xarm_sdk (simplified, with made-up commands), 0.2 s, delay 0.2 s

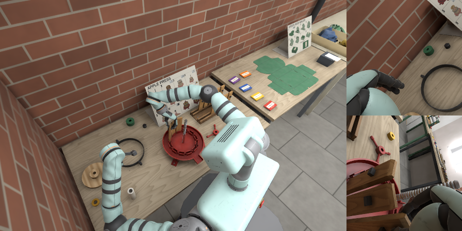R 497 -168 193, -18 26 -95, -83 -56 0, 7, tips 13 28 104, 18 48 105, 4 47 105. L 528 168 270, -3 -4 -100, -94 34 1, 81, tips 13 10 103, 18 -89 104, 3 -90 105. Base. Camera 63 346 1092, 41 -50 -76, -75 -66 3
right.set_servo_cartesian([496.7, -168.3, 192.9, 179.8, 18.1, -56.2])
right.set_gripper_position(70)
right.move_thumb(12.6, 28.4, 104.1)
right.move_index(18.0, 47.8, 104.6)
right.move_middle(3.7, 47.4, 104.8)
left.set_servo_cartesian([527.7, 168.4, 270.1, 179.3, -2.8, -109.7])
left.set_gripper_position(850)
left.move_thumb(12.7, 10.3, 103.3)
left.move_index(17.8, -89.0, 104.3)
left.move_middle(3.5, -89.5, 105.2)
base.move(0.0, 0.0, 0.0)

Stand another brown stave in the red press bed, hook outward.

right.set_servo_cartesian([496.3, -168.8, 182.5, 179.8, 18.1, -56.2])
right.set_gripper_position(0)
right.move_thumb(13.6, 38.4, 101.9)
right.move_index(17.3, 43.0, 102.7)
right.move_middle(3.3, 42.5, 102.4)
left.set_servo_cartesian([527.8, 168.5, 270.0, 179.3, -2.7, -109.7])
base.move(0.0, -0.1, 0.0)
